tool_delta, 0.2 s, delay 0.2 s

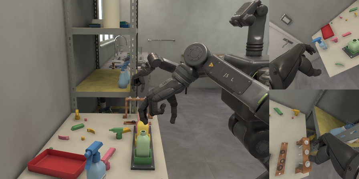R 22 374 1374, 1 100 -1, -85 1 53, 24, tips 15 19 124, 16 74 126, 6 43 74, -10 40 66, -22 39 60. L 77 272 647, 0 100 0, 100 0 -2, 68, tips 15 -5 124, 24 -88 125, 6 -89 125, -10 -40 66, -22 -39 59. Base. Camera 564, 0 26 97, 100 0 0

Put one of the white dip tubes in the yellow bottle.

R502500532499500500487t500509500i500491500m499500500r499500500l500500500 L500500500500500500501t500500500i500500500m500500500r500500500l500500500 B500500500
